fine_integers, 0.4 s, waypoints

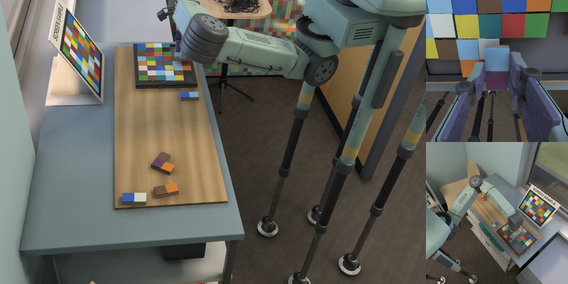R 493 -331 73, 0 1 -100, -23 -97 -1, 27. Base. Camera 943 936 879, -32 -68 -66, -93 35 9
49297,-33132,7347,-31122,3611,43,2670,0,0,0

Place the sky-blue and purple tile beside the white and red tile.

49077,-35068,6658,-31275,3353,43,1711,5,0,1
